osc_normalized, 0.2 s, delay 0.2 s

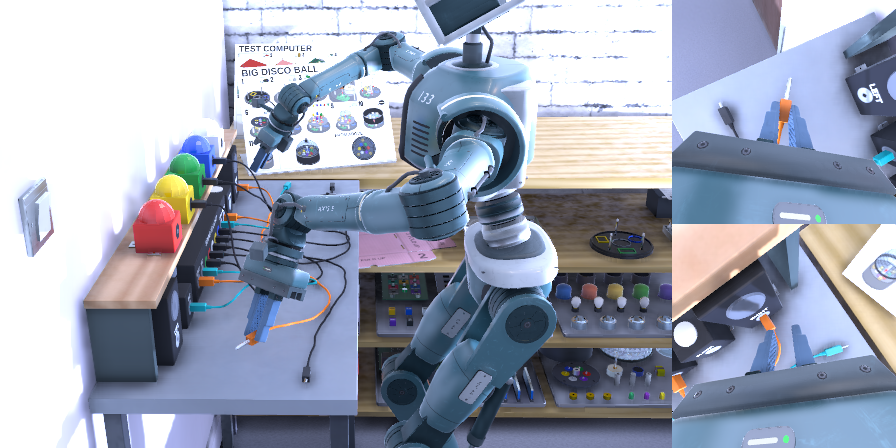R 498 -394 85, 47 -20 -86, -38 -92 0, 23. L 425 410 65, 31 40 -86, 78 -62 0, 14. Base. Camera 271 1647 780, 1 -92 -39, -100 -1 -1

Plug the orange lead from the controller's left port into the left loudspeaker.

[-0.044, -0.034, 0.027, 0.001, -0.002, -0.237, 0.63, 0.060, -0.039, 0.009, 0.001, 0.003, -0.220, 1.00, 0.000, 0.000, 0.000]
